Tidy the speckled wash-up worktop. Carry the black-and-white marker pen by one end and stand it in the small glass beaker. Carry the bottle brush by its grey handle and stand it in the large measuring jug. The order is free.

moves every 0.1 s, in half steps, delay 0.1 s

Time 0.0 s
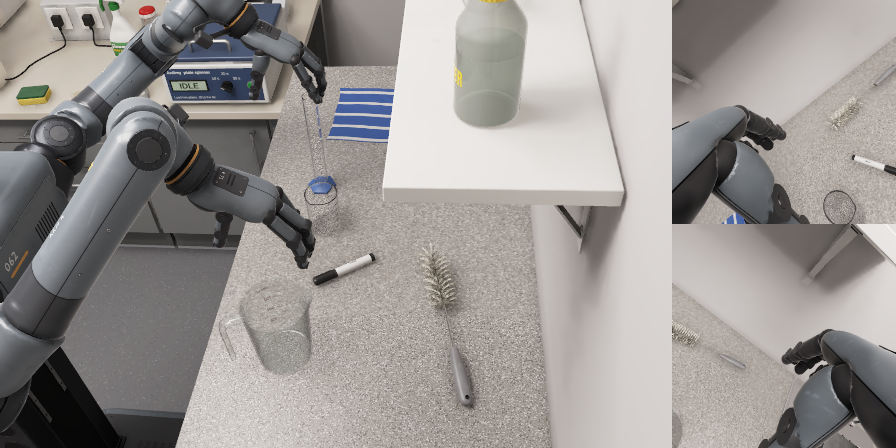C545 R459661408500600500599500486096t517487622i529606624m506607625r482607621e382658356 L461673513501600500401501514096t517513622i529394623m506393625r482393621e387679571

hold
Lm500502500
Lm500519499r501511502
Lm500544486r504542495
Li500501500m500555464r505563468
Lm500542457r504552450
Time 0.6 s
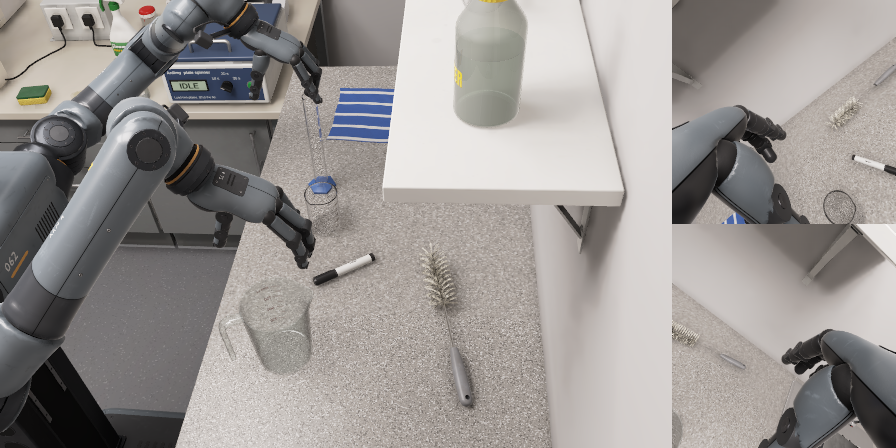C545 R459661408500600500599500486096t517487622i529606624m506607625r482607621e382658356 L461673513501600500401501513086t517513622i529394624m506426617r485422621e387679571

Lm500519469r501524456
hold
Lm500501494r500501493
Li500501501m500500495r500499495
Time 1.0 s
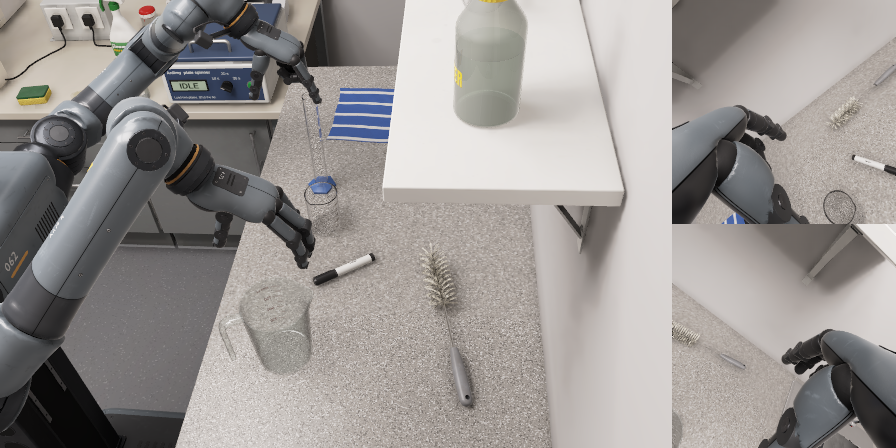C545 R459661408500600500599500486096t517487622i529606624m506607625r482607621e382658356 L461673513501600500401501513071t517513622i529395624m506456580r487460572e387679571

L503506497t500494502i499511502r500499496
L510518491498504501500t500489502i498517502
L522538483494508502500t500488501i499514500
L532560474488514501500t500488500i499509499
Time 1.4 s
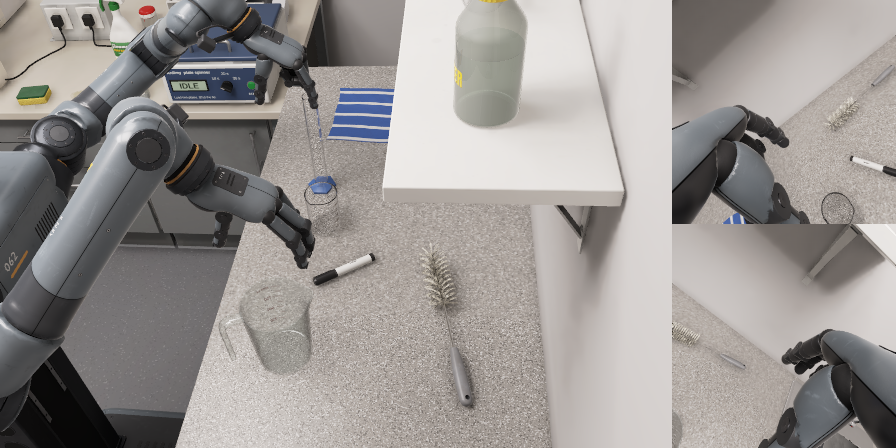C545 R459660408500600500599500486096t517487622i529606624m506607625r482607621e382658356 L462676512500600499401500515056t517505624i528409626m506456575r487460567e387680571

L539576470487520504500t500490500i499509500
L541582468485522504500t500488500i499512500
L539584470485524506500t500488500i499512500
L537586471487526506500t500490500i499511500
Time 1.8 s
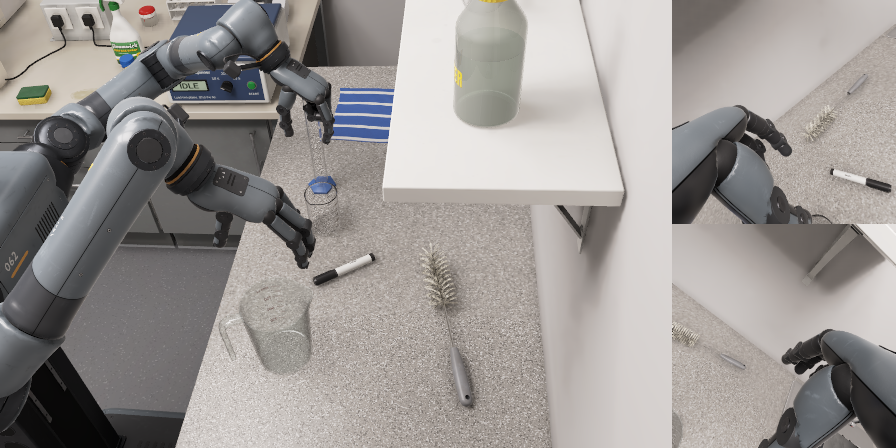C545 R459661409500600500599500486096t517487622i529606624m506607625r482607621e382658356 L471692505496599489405499530036t517491624i526421625m506456575r487460567e389688570

L537588471488526508500t500491500i500505500
L537588471488526510500t500492500i500504500
L537588471488526510500t500503500
L536590473488526510500t500494499i499511498m500500499r500500499
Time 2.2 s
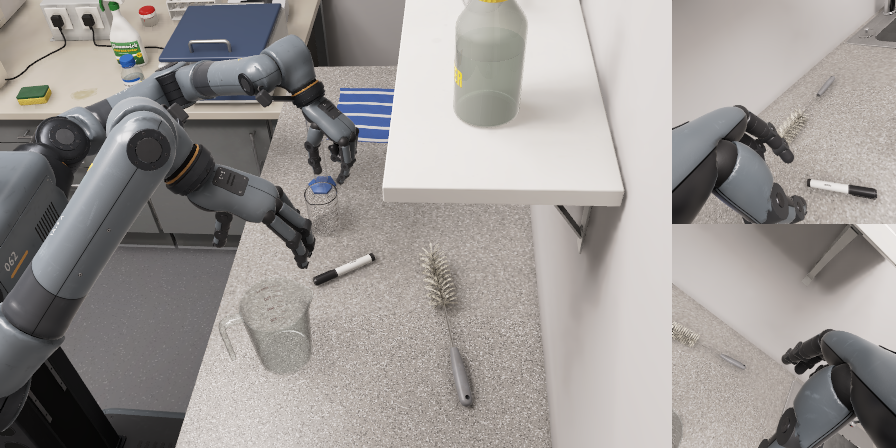C545 R459661409500600500599500486096t517487622i529606624m506607625r482607621e382658356 L479711498486597482413497549021t517480624i526429625m506456575r487460567e395698566

L534592474491526511500t500498500i500501500m500500501r500501500
L533590476493526510500t500494499i500504499m500500499r500501500
L531590479493524510500t500498500i501495501m500500501r500500501
L527594480493520510500
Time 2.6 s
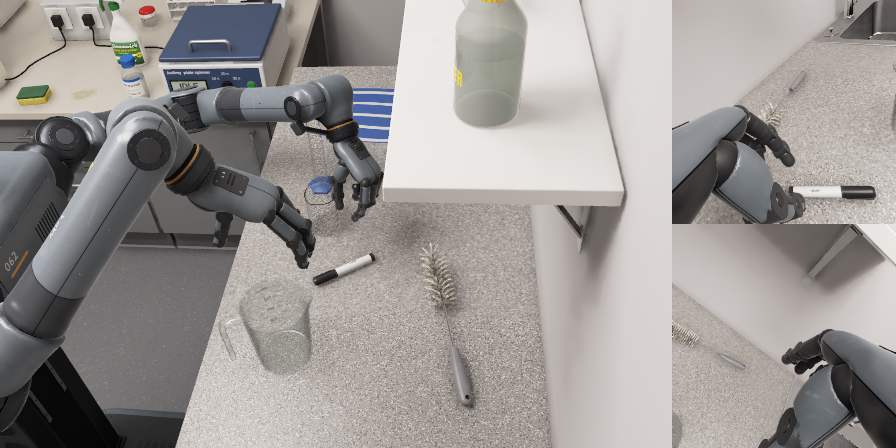C545 R459661409500600500599500486096t517487622i529606624m506607625r482607621e382658356 L486731493474594480425493566016t517478623i525434624m506456575r487460566e402708557

L524588483496516507500
L519578488497510505500
L514558492
L507538496e504506491
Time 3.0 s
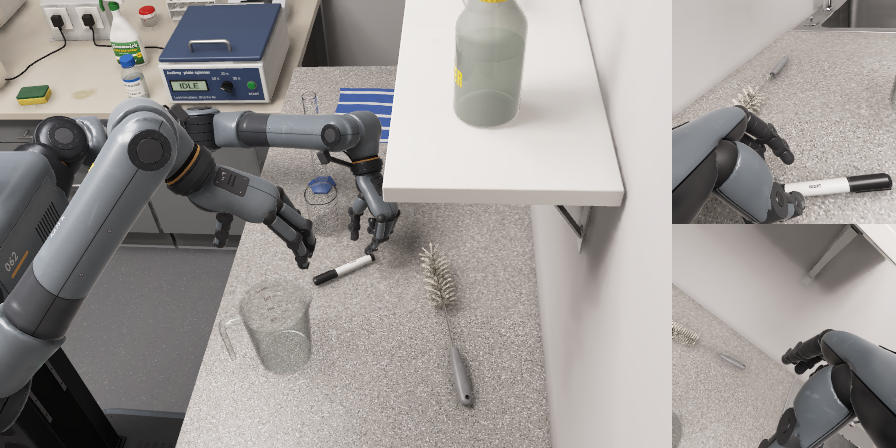C545 R459661408500600500599500486096t517487622i529606624m506607625r482607621e382658356 L491750489466592479433491573017t517477623i526430625m506456575r487460567e407714546

L504518499
L502506501
hold
hold
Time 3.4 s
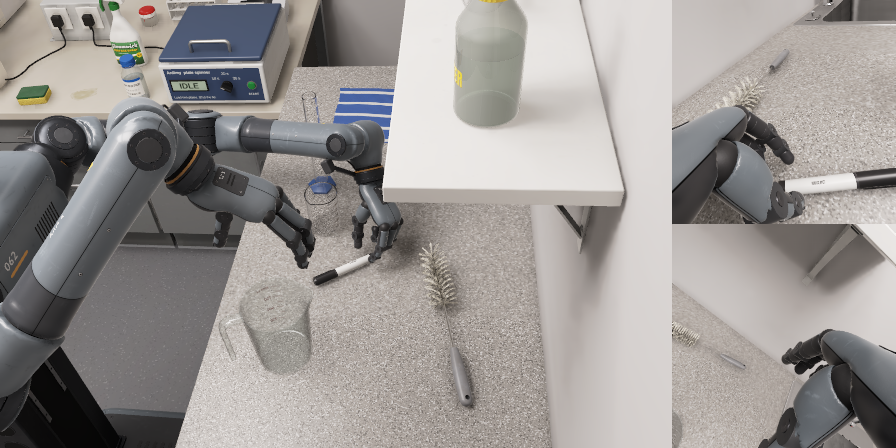C545 R459661409500600500599500486096t517487622i529606624m506607625r482607621e382658356 L492754489466592479432492573017t517477623i526430625m506456575r487460567e408715544

L498498501
L499502502
L501506502
L502510501500502500500
L502510501
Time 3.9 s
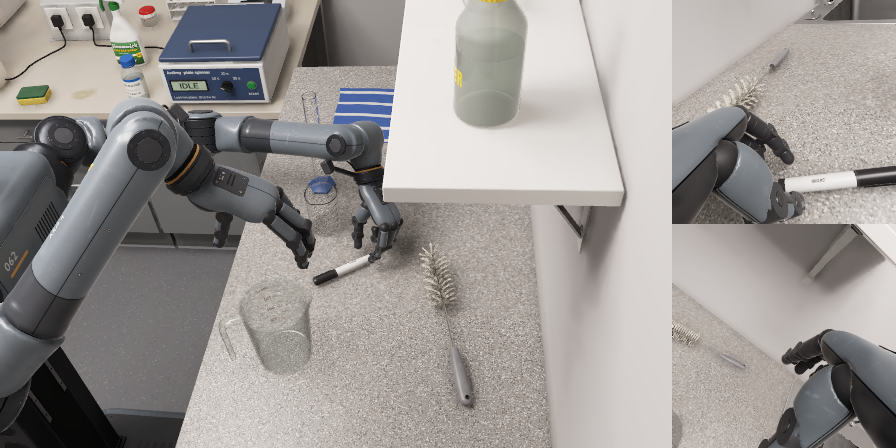C545 R459661409500600500599500486096t517487622i529606624m506607625r482607621e382658356 L492754489467592479432492573017t517477623i526430625m506456575r487460567e408715544

L501510502
L501510502502500499500t500499500i500501500
L501510502t500495499i500505499m500500499r500500499
L500510500t499500500i500501500
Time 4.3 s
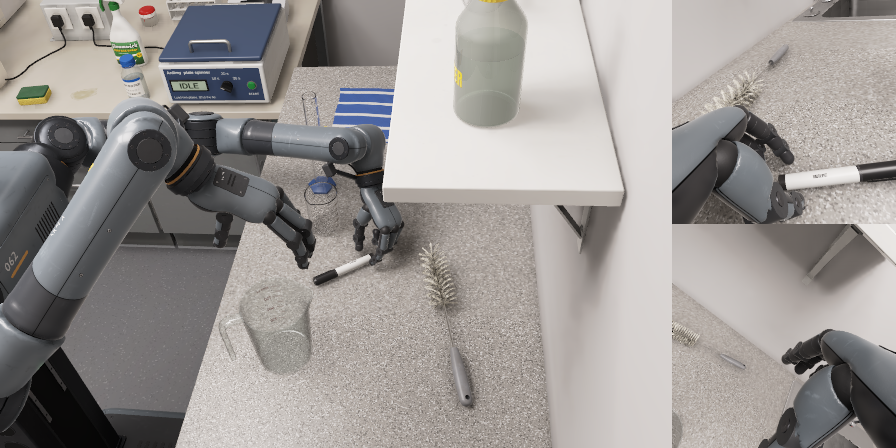C545 R459661408500600500599500486096t517487622i529606624m506607625r482607621e382658356 L492756490466592480433491574017t517477623i526430625m506456575r487460567e408715544

L500512500t500495499i500505499
L500512500t500501500i500499500
L500512500
L500510500t500502501
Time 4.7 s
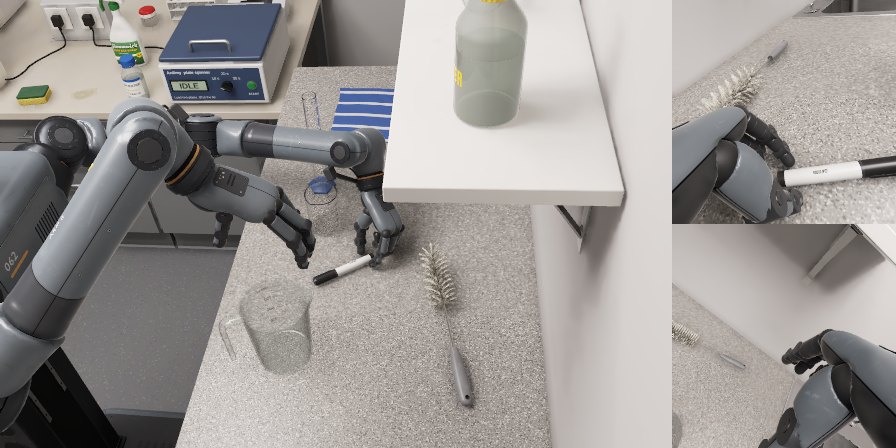C545 R459661408500600500599500486096t517487622i529606624m506607625r482607621e382658356 L492759490466592481433491574012t517474623i525434624m506456575r487460566e408716543

L500500500i500498501
Li500497501
L500500500
hold
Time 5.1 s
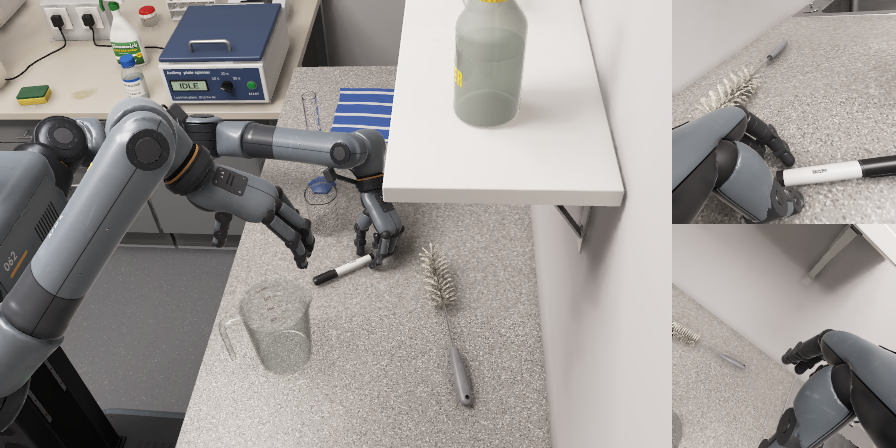C545 R459661409500600500599500486096t517487622i529606624m506607625r482607621e382658356 L492759490467592480433491574014t517475624i525433625m506456574r487460566e408716543

Li500497501
hold
Lt500496500i500501500
Lt500494500i500505500
Li500506500
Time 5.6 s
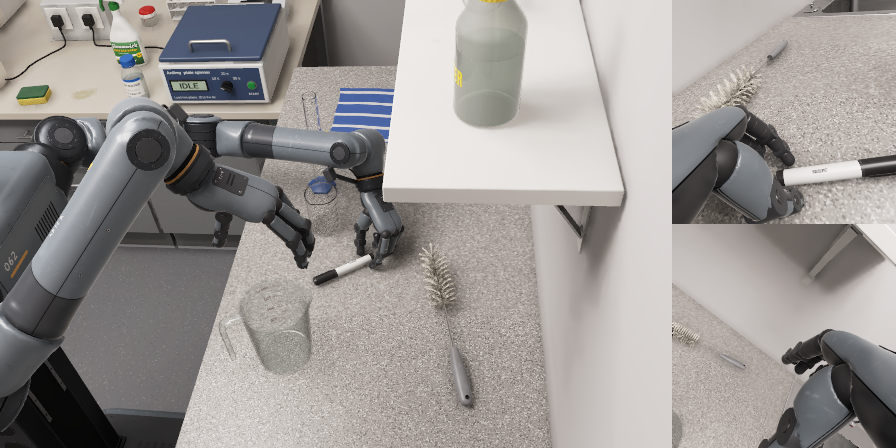C545 R459661409500600500599500486096t517487622i529606624m506607625r482607621e382658356 L492759490467592480433491574013t517474624i525433625m506456574r487460566e408716543

Lt500495500i500506500
Lt500495500i499506500
Lt500495500i500506500
Lt500499499i500503499
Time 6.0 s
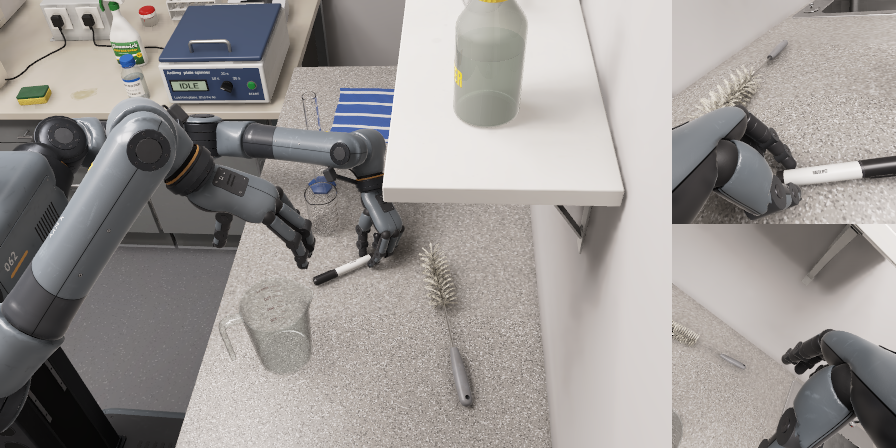C545 R459661408500600500599500486096t517487622i529606624m506607625r482607621e382658356 L492759490467592480433491574005t517469624i525438626m506456574r487460566e408716543

Lt501494498i500508497m500500499r500500499
Lt501487496i499513495m500500497r500500497
Lt502483495i499515494
Lm500500497r500500497
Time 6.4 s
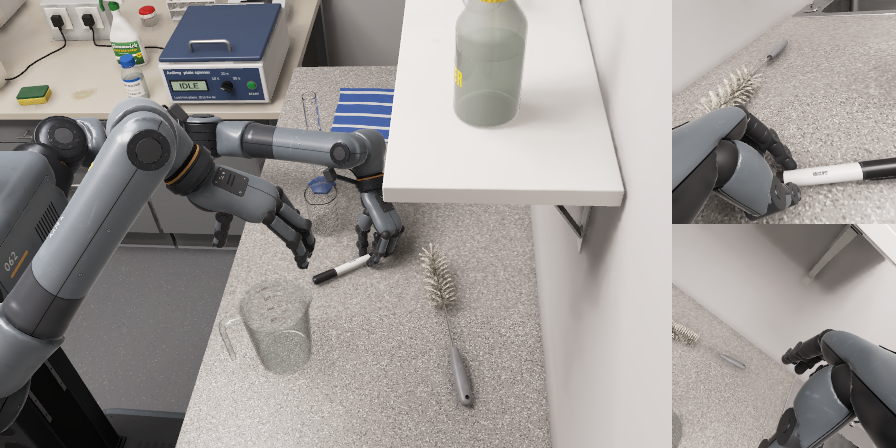C545 R459661408500600500599500486096t517487622i529606624m506607625r482607621e382658356 L492759490466592481433491574003t517468624i525441625m506456573r487460564e408716543

Li499515494m500500497r500500497
Lm500500497
Lm500500497r500500497
hold
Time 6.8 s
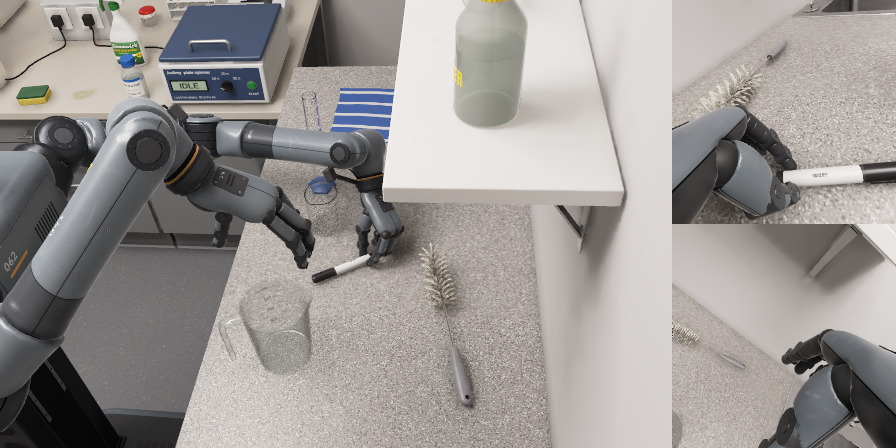C545 R459661408500600500599500486096t517487622i529606624m506607625r482607621e382658356 L492759490466592481433491574002t516467624i525441625m506456569r487460561e408716543

L501500502m500500497r500499497
L499490504
L497476505499502498500t503486496i499513496m500500497r500499498
L491450507499504490500t503491497i499508497r500499498
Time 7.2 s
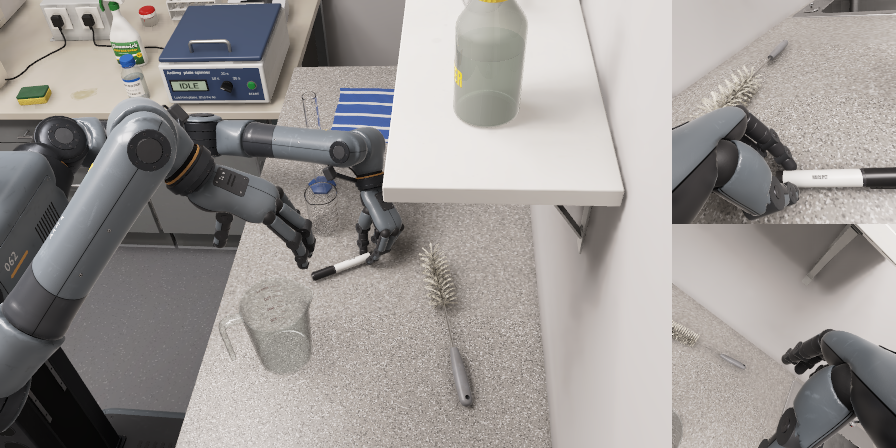C545 R459661408500600500599500486096t517487622i529606624m506607625r482607621e382658356 L492758490467592481433491574002t515467623i525441625m506456566r487459558e408716543

L487428512501508481500t504492498i500506498m500499498r500499499
L482418518502512472500
L479418521503514468500
L479424521503514468500
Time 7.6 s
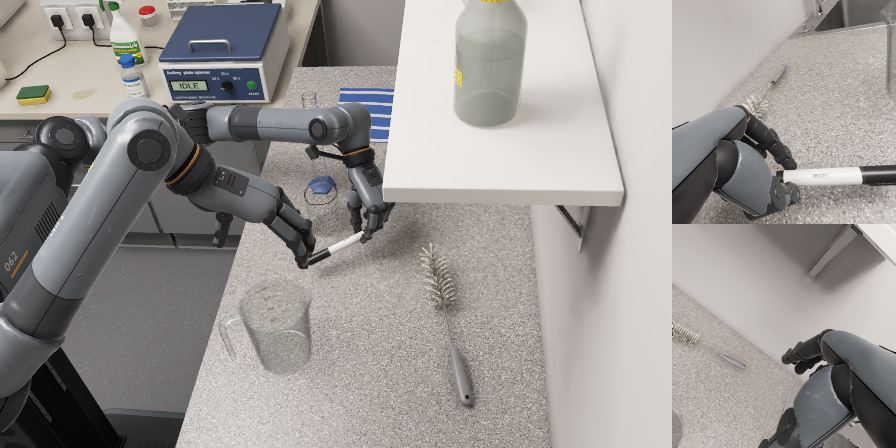C545 R459661408500600500599500486096t517487622i529606624m506607625r482607621e382658356 L489743493481597484438501578003t516467624i525440625m506455564r487458557e404713551

L481430522503514468500t502491497i499509497
L483438521503512468500t502489497i499511496r500499500
L483444521503512468500t502492498i499508498
L481446522503512468500e465482537
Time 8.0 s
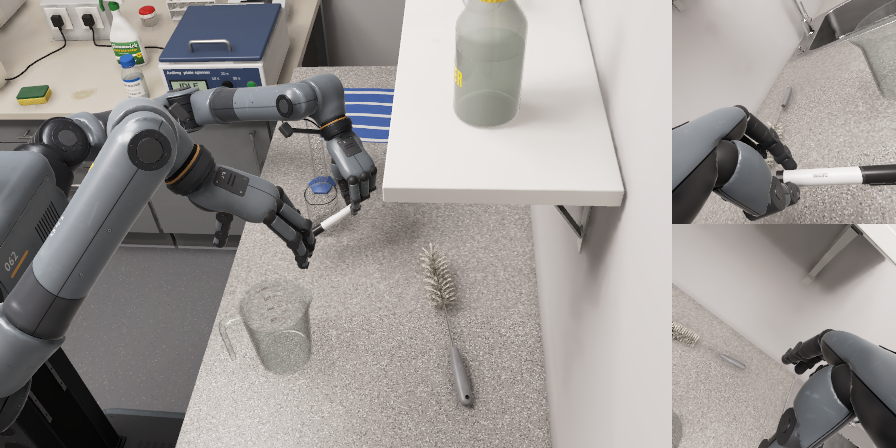C545 R459661408500600500599500486096t517487622i529606624m506607625r482607621e382658356 L486728498505599488447513584003t516467623i525441625m506455564r486457557e397710561

L482450524505512467500t503492498
L482454524505512467500m500500501
L482456524505512465500
L484458523505510465500
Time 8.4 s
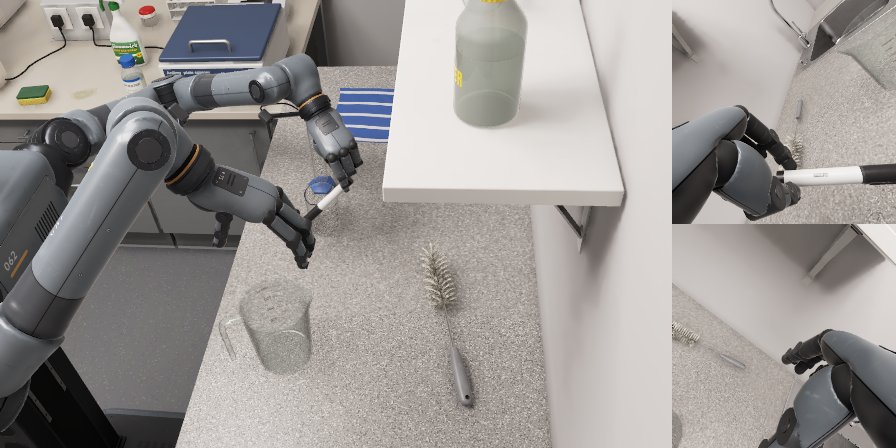C545 R459661408500600500599500486096t517487622i529606624m506607625r482607621e382658356 L483717503529595490460522589003t517468624i525440625m506455564r486457557e389707568

L484462523505510467500
L482466526505510467500
L483468528507510467500
L485472529507510467500
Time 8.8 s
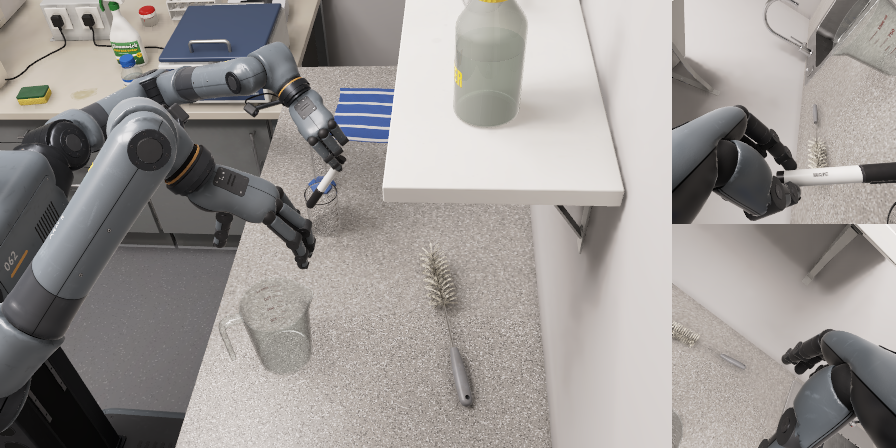C545 R459661408500600500599500486096t517487622i529606624m506607625r482607621e382658356 L480709509552585491473527593004t517468624i525440625m506455564r486457557e379707574

L485476529507510467500
L487484529506508469500
L489490526505508476500
L492496521505506482500
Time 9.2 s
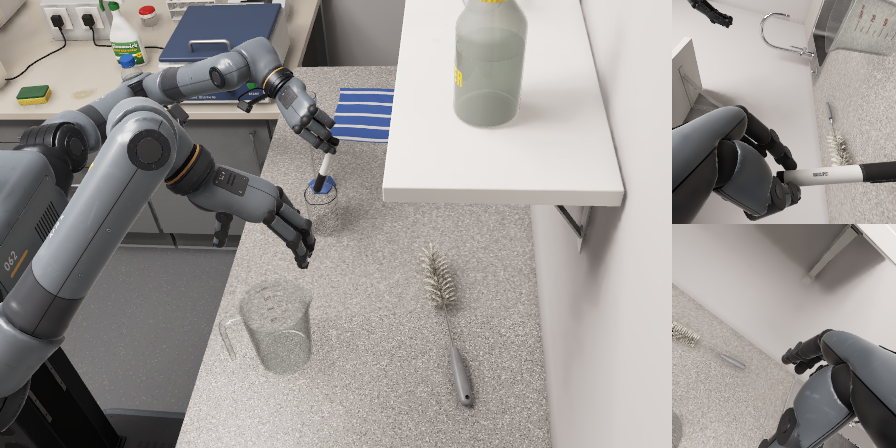C545 R459661408500600500599500486096t517487622i529606624m506607625r482607621e382658356 L478704514568572491485527595004t517468624i525440625m506455564r486457557e370710577

L496500514503502489500
L500500506
L501500502
hold
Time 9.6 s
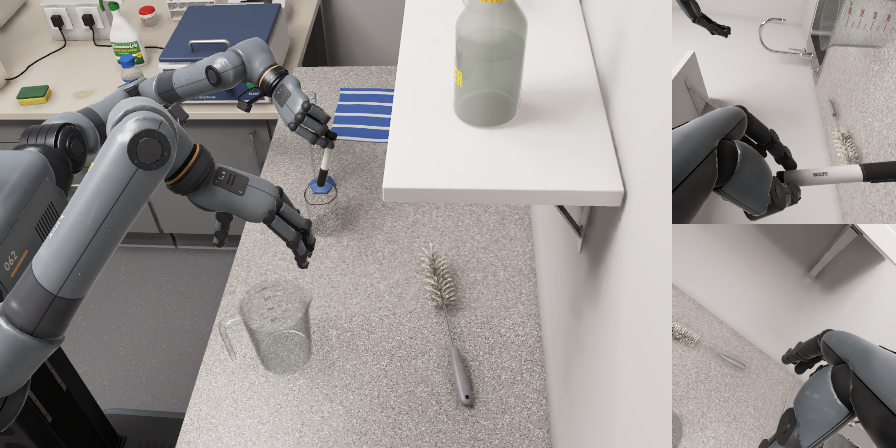C545 R459661409500600500599500486096t517487622i529606624m506607625r482607621e382658356 L477703518575566490490526596004t517468624i525440625m506455564r486457557e367713578

hold
L498512499
L496530499e488508501
L491554498e476516503
L489574497
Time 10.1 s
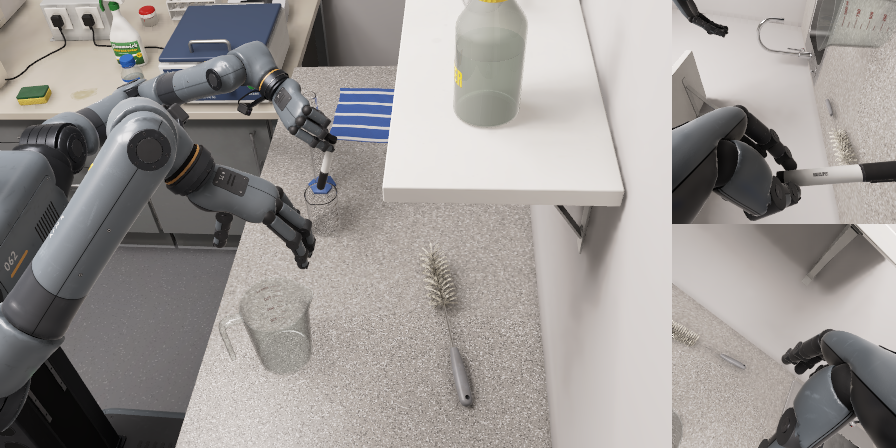C545 R459661408500600500599500486096t517487622i529606624m506607625r482607621e382658356 L477706517575566490490526596004t517468624i525440625m506455564r486457557e366714578

L489580499
L490576501
L492562500
L491550498
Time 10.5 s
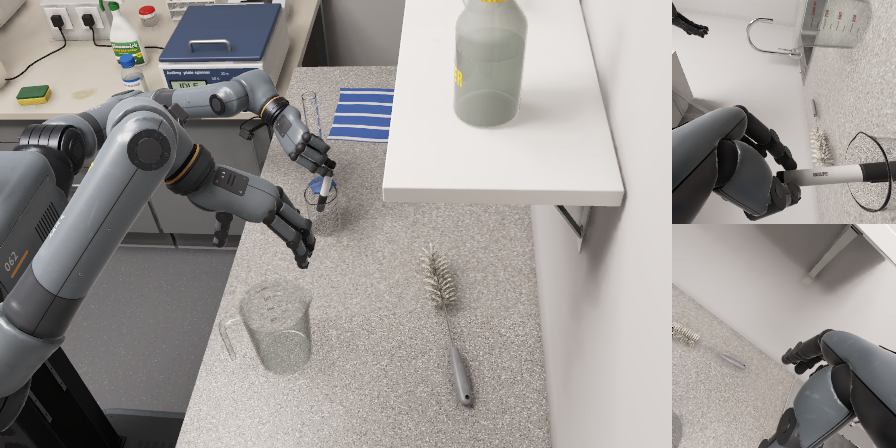C545 R459661409500600500599500486096t517487622i529606624m506607625r482607621e382658356 L475723517575566490490526596004t517468624i525440625m506455564r486457557e359721577

L494532500
L496520501
hold
L500502500
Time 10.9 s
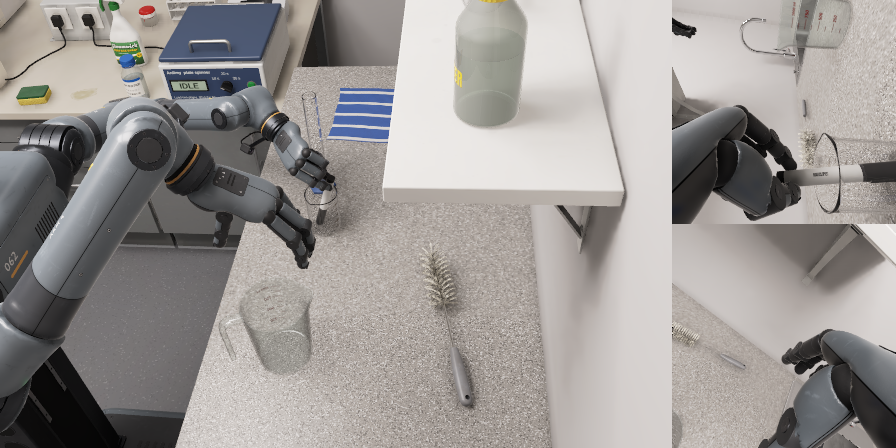C545 R459661409500600500599500486096t517487622i529606624m506607625r482607621e382658356 L473730517575566490490526596004t517468624i525440625m506455564r486457557e356724576

hold
hold
Lt501496499i500504499
Lt499500500i500501500
Lt500501500i500499500
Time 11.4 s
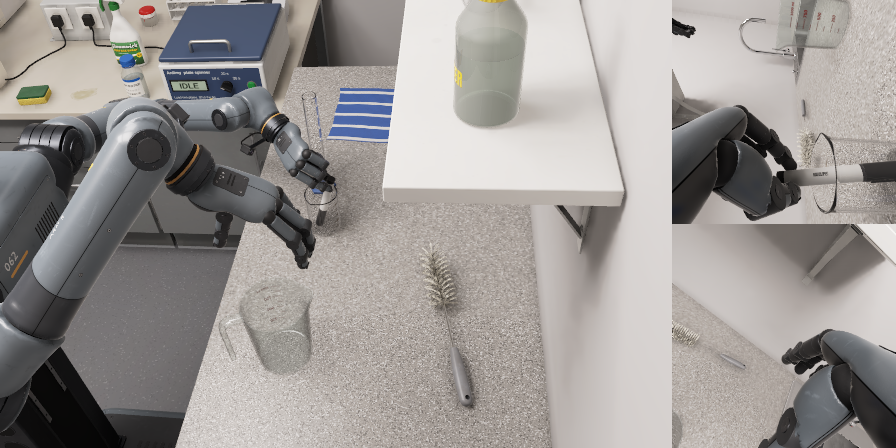C545 R459661408500600500599500486096t517487622i529606624m506607625r482607621e382658356 L473731517575566490490526596004t517468624i525440626m506455564r486457557e356724576

Lt500502500i500498500
Li500498500
Lt500503500i500497500
Lt501507500i501492500m500501504r500501504
Lt501505500i501494499m500501507r500501505
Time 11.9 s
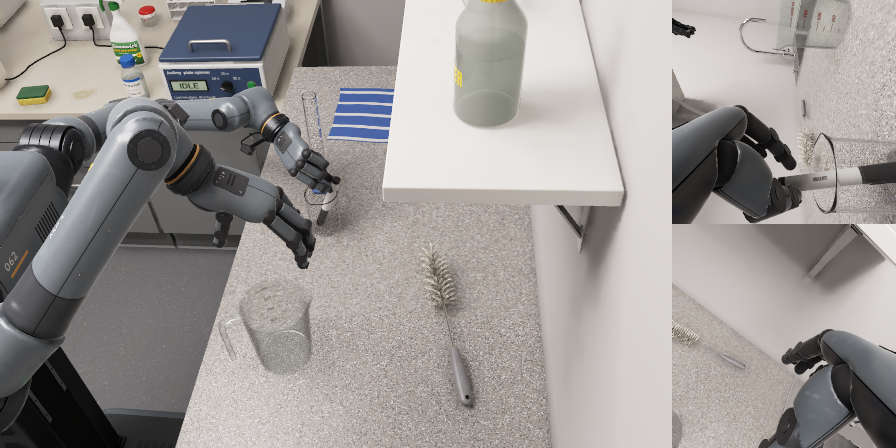C545 R459661408500600500599500486096t517487622i529606624m506607625r482607621e382658356 L473731517575566490490526596009t516471624i525437626m506455565r486457557e356724576

Lm500501507r500501505
Lt500501500m500500506r500501505
Lr500501504
Lr500501504
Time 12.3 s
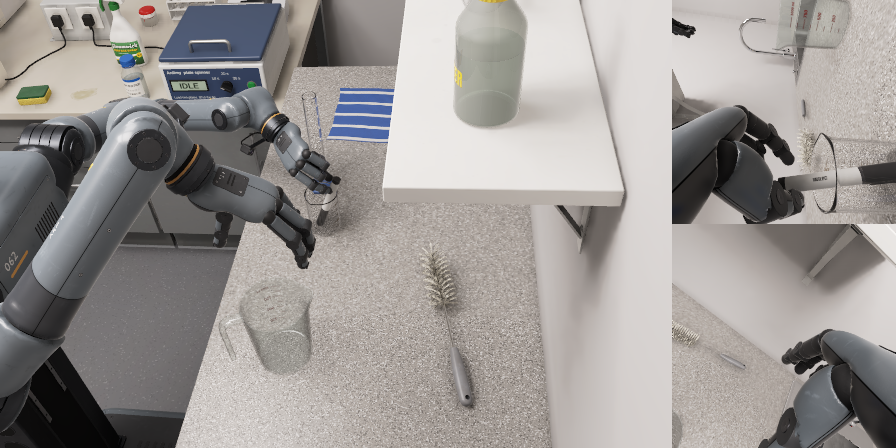C545 R459661408500600500599500486096t517487622i529606624m506607625r482607621e382658356 L473731517575566490490526596015t517475624i525432625m506456572r487458563e356724576

L498496499t500505500i501495500m500500501
L494488500m500500501
L486474502
L478454502
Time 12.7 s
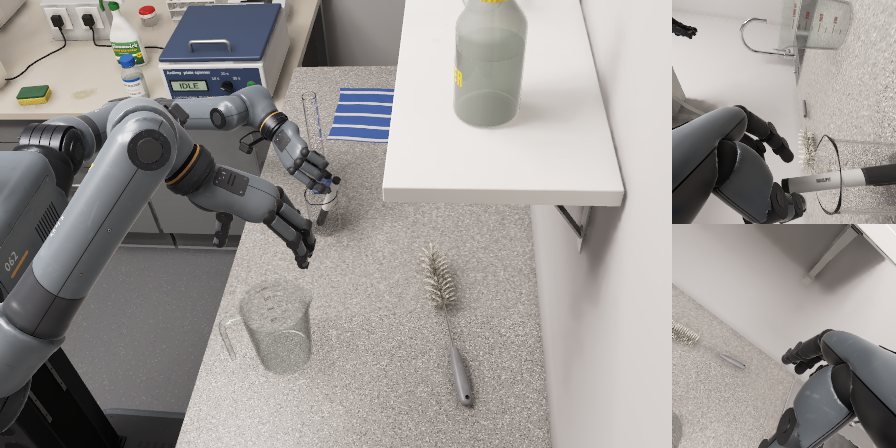C545 R459661408500600500599500486096t517487622i529606624m506607625r482607621e382658356 L472729517574566490490526596021t517480624i526427625m506456575r487459566e356724577

L471436502
L471424502
L476420503
L480420502
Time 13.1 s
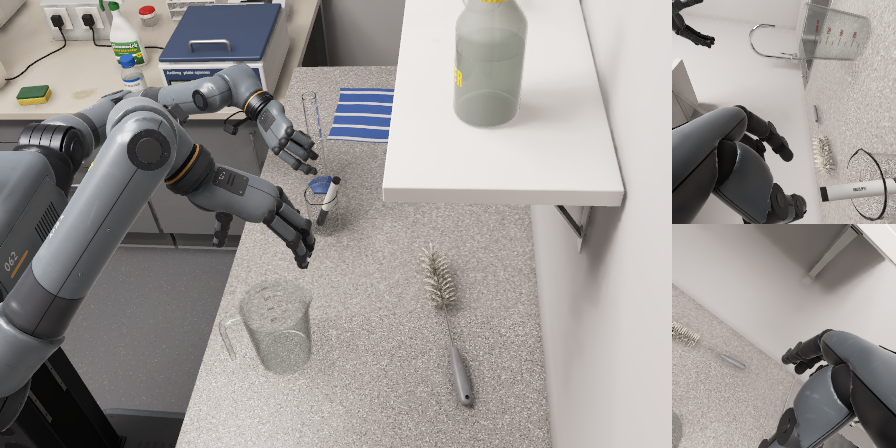C545 R459661409500600500599500486096t517487622i529606624m506607625r482607621e382658356 L467715518575566490490526596023t517480624i526427625m506456575r487459566e354720578

L485432500
L492452500
L496472501
hold
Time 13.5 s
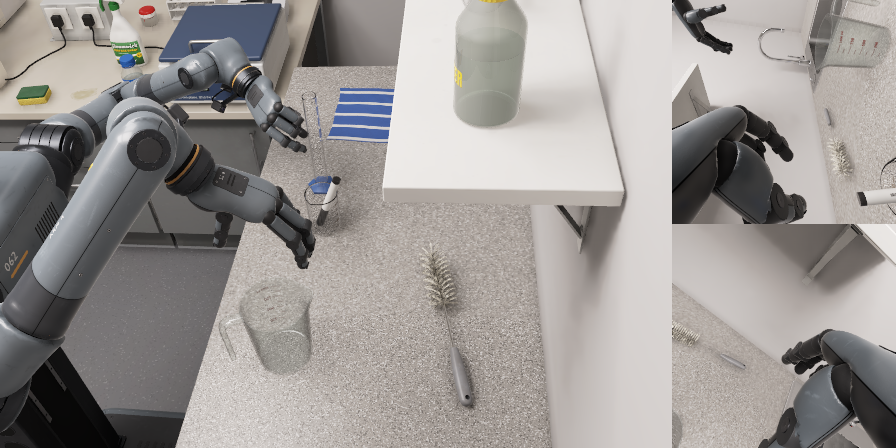C545 R459661408500600500599500486096t517487622i529606624m506607625r482607621e382658356 L464702518575566490490526596023t517480624i526427625m506456575r487459566e356716579

hold
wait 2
Rr501492501
Rr503463497
Rr505438472
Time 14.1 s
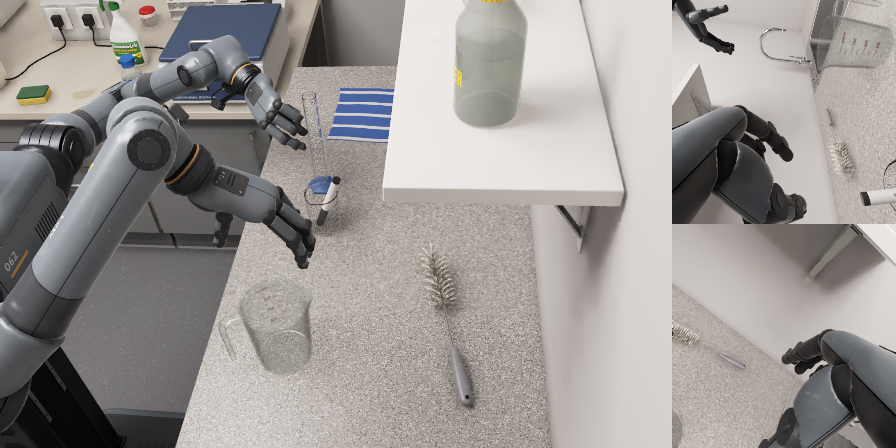C545 R459661408500600500599500486096t517487622i529606624m506607625r482605621e382658356 L464701518575566490490526596023t517480624i526427625m506456575r487459566e357716580

Rr504446451
Rr502472455
Rr500494475
Rr500498492
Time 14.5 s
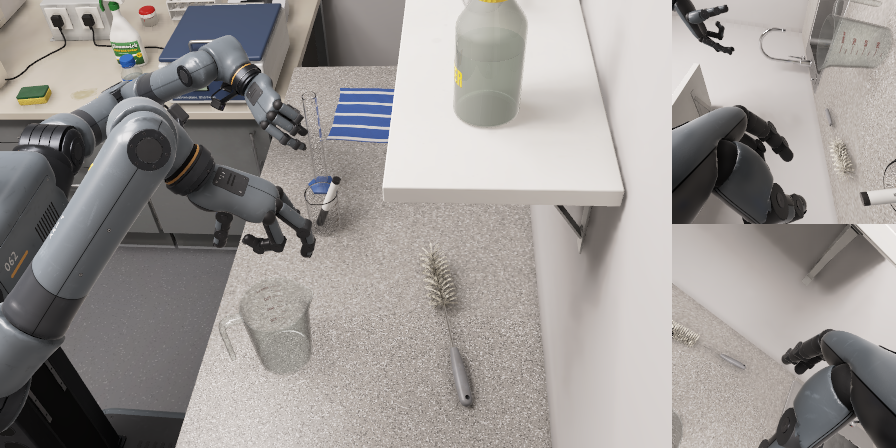C545 R459661408500600500599500486096t517487622i529606624m506607625r487540578e382658356 L464701518575566490490526596023t517480624i526427625m506456575r487459566e357716580

Rr500500495
R504506501t500505502i499495501m500495500r500501496
R515516502t500511502i499489501m500489500
R532532503t500511502i499489501m500488500
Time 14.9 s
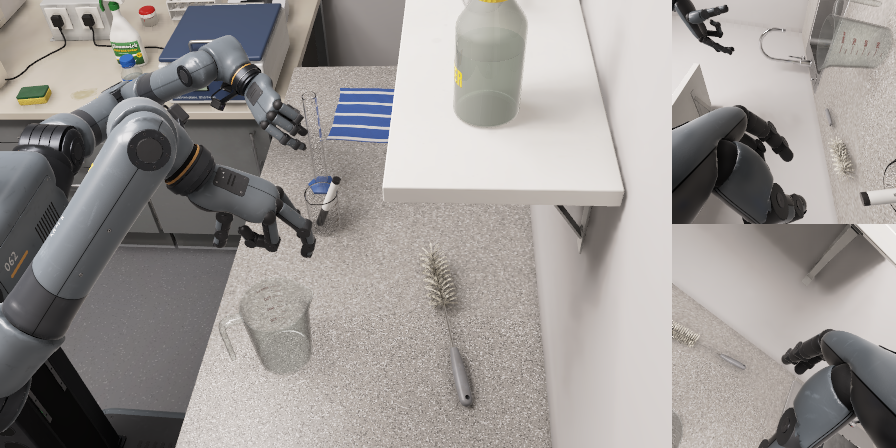C545 R459661409500600500599500486096t517488622i529605624m506606625r487540568e382658356 L464701518575566490490526596023t517480624i526427625m506456575r487459566e357716580

R551552504t500511500i499488500m500488500
R566566506499498498500t500510500i499489500m500488500
R572572511497496497500t500510500i499489500m500488500
R570574513496496495500t500511500i499489500m500488500
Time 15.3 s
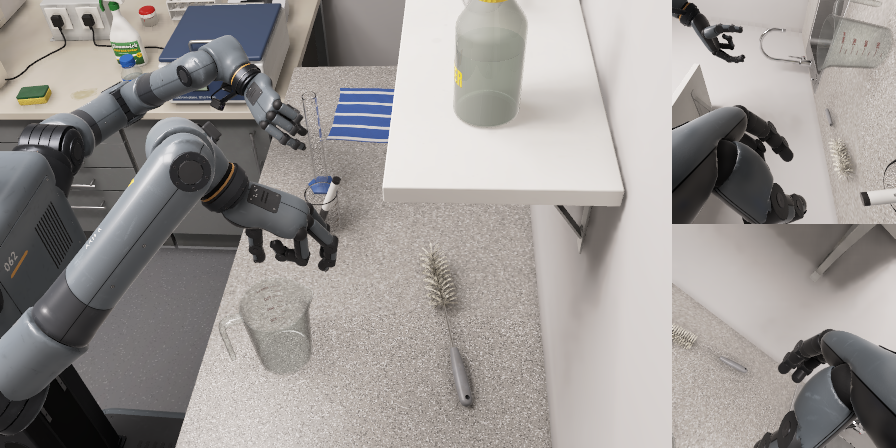C545 R470671410500600500599500486070t517503624i527589625m506590625r487540567e386663359 L464701518575566490490526596023t517480624i526427625m506456575r487459566e357716580

R570574513498496494500t500511500i499490500m500489500
R570574511498496492500t500509500i500495500m500495500
R570574511497494490500t500498500i500499500m500499500
R568574512497494490500t500506499i500495499m500495499r500500499
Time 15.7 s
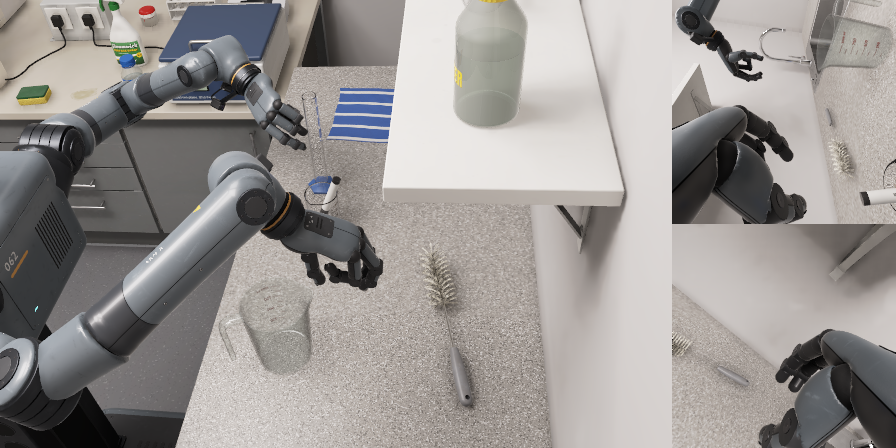C545 R485687413504600498599496490045t517515624i526577625m506577625r487540567e392669364 L464701518575566490490526596023t517480624i526427625m506456575r487459566e357716580

R566576514495494491500t500501500i500498500m500498500r500500499 Le499492502
R566576514495492489500t500504500m500498500r500499500
R564578513495492489500t500509499i500496500m500496500r500500499
R562580513496492487500t500502500i500501500m500501500r500500501
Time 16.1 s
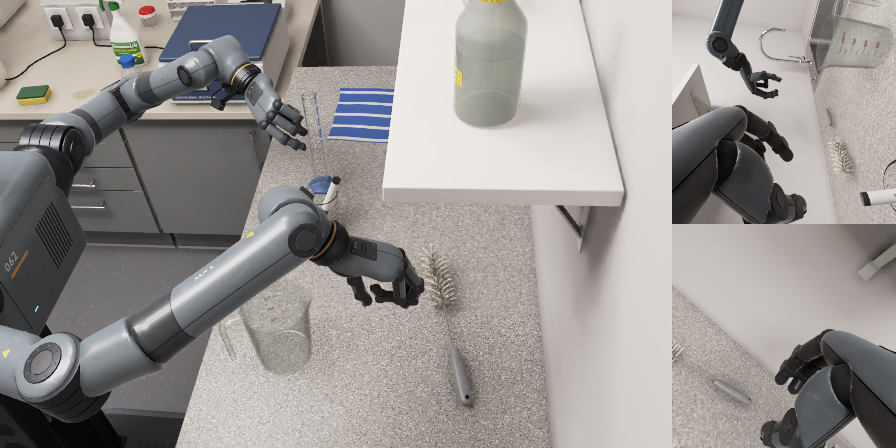C545 R500704415510599495599490495041t517517624i526575625m506575624r487540566e398676370 L464701518575566490490526596023t517480624i526427625m506456575r487459566e356715580

R562582511496492485500i500501500m500501500
R559584510494492485500r500500501
R555586511494492485500t500498500
R553586510496490485500
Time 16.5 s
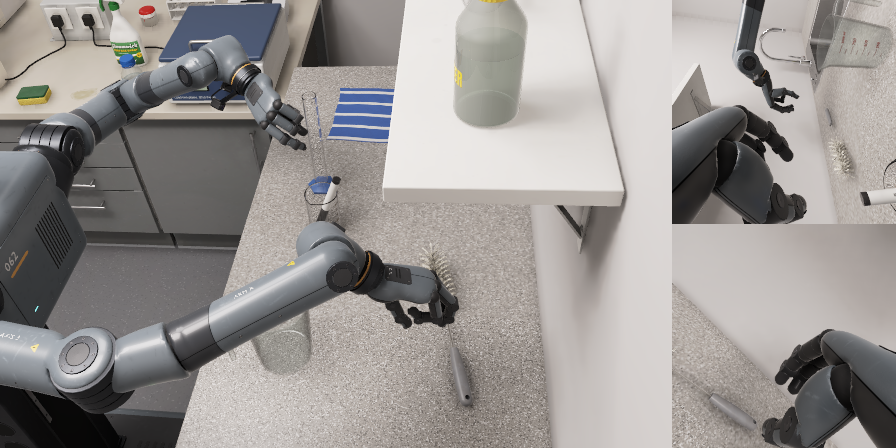C545 R512719418518598493598482501038t517520624i526575625m506575624r487540567e402685378 L464701518575566490490526596023t517480624i526427625m506456575r487459566e356715580

R548590507496492485500
R541588505494494487500
R530580504497494490500
R521562500498496494500
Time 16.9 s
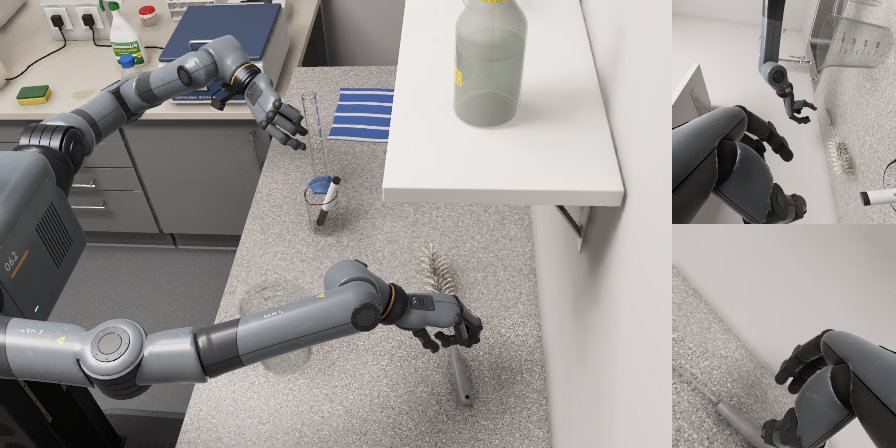C545 R524741420528595490596472508040t517519624i526575625m506575624r487540567e405694389 L464701518575566490490526596023t517480624i526427625m506456575r487459566e356715580

R512542497499500496500
R504522499
hold
R500502500
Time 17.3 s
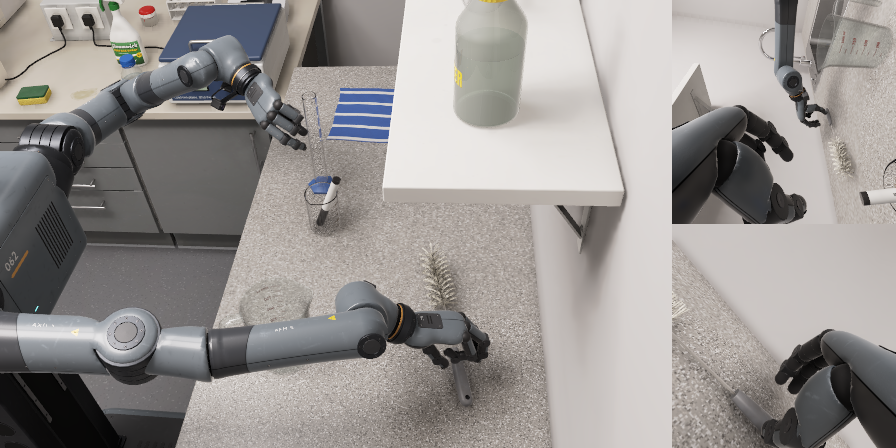C545 R527751420531595490595470510040t517519624i526575625m506575624r487540567e406699397 L464701518575566490490526596023t517480624i526427625m506456575r487459566e356715580

hold
hold
R500502500
R500506500
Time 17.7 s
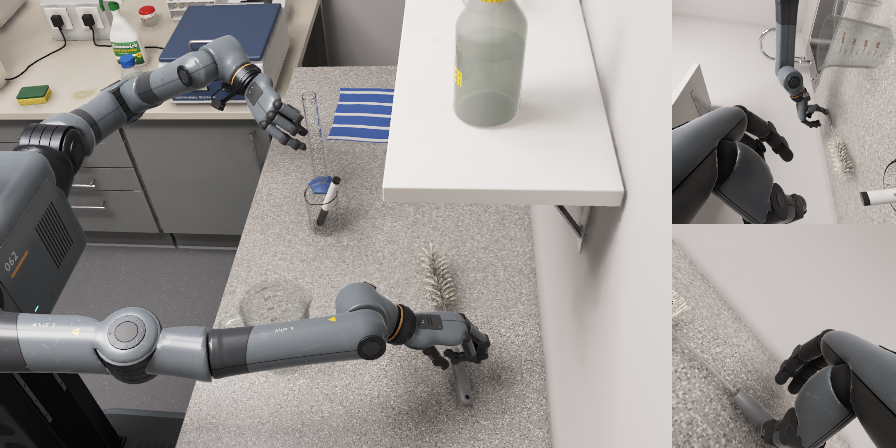C545 R527752420531595490595470510040t517519624i526575625m506575624r487540567e406699397 L464701518575566490490526596023t517480624i526427625m506456575r487459566e356715580

R501510502
R499512502
R497512505500498500500
R499512502
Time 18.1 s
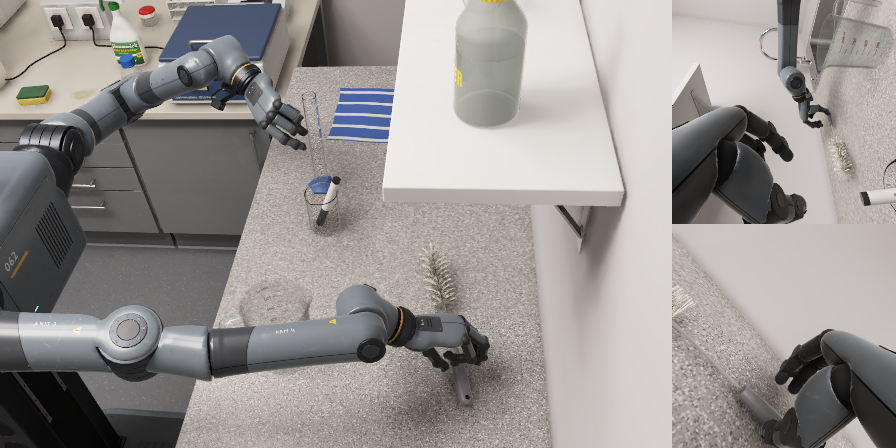C545 R527754420531595490595470510040t517519624i526575625m506575624r487540567e406700399 L464701518575566490490526596023t517480624i526427625m506456575r487459566e356715580

R502508499t500502500i500498500m500498500
R500512500t500504500r500500499
R498516501t500502500e499504513
R499512498e499502511
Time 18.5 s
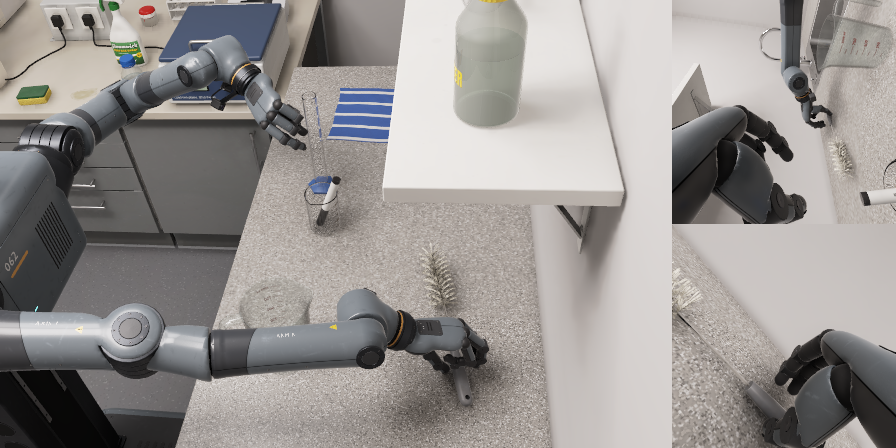C545 R527757421531595490595470511036t517521624i526573625m506573624r487540567e405701401 L464701518575566490490526596023t517480624i526427625m506456575r487459566e356715580

R501500498e499498504
Rr500500501
R500498500502500499500
hold
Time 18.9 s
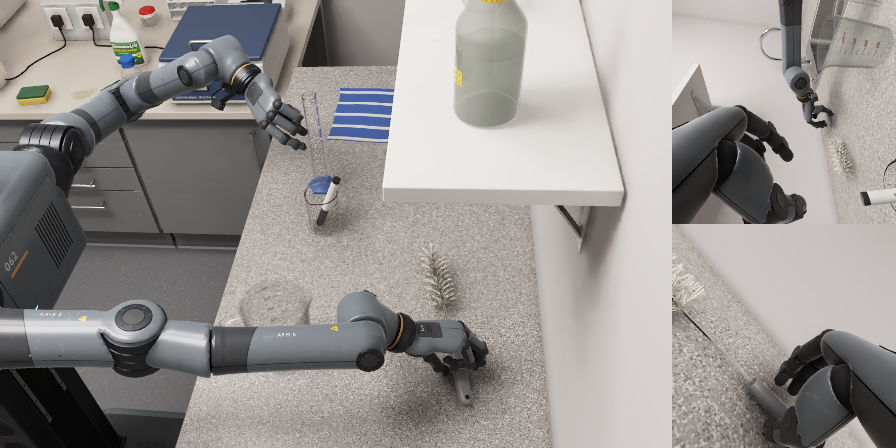C545 R527758421531595490595470511035t517521624i526573625m506573624r487540567e405701402 L464701518575566490490526596023t517480624i526427625m506456575r487459566e356715580

hold
Rt500503500i500497500m500497500
Rt500505500i500495500m500495500
Ri500495500
Rt500504500i500495500m500495500
